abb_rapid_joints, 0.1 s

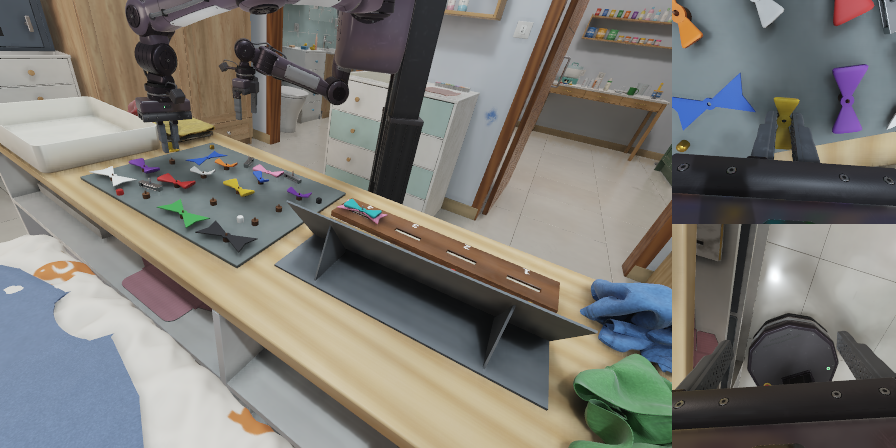R joints 5 0 -19 107 5 -112 30, 442 -110 835, 0 0 -100, -26 -96 0, 110. L joints 86 44 -105 73 -72 2 70, 553 306 835, 0 0 -100, 77 63 0, 14. Torso joints 728. Base. Camera 184 1130 1157, -9 -84 -53, -99 3 12
T_ROB_R: MoveAbsJ [4.8,0.2,-19.0,107.2,4.7,-111.6,29.8], vmax, fine, tool0;
T_ROB_R: g_MoveTo 110.0;
T_ROB_L: MoveAbsJ [86.2,43.6,-105.3,73.1,-71.8,2.1,69.5], vmax, fine, tool0;
T_ROB_L: g_MoveTo 14.3;
Set_torso [728.4];
Set_base [0.0,0.0,0.0];

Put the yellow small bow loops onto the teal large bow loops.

T_ROB_R: MoveAbsJ [4.9,0.2,-19.1,107.4,4.7,-111.9,29.9], vmax, fine, tool0;
T_ROB_L: MoveAbsJ [92.5,50.1,-109.7,83.4,-72.3,3.3,73.9], vmax, fine, tool0;
T_ROB_L: g_MoveTo 8.4;
Set_torso [726.5];
Set_base [0.0,-0.3,0.0];
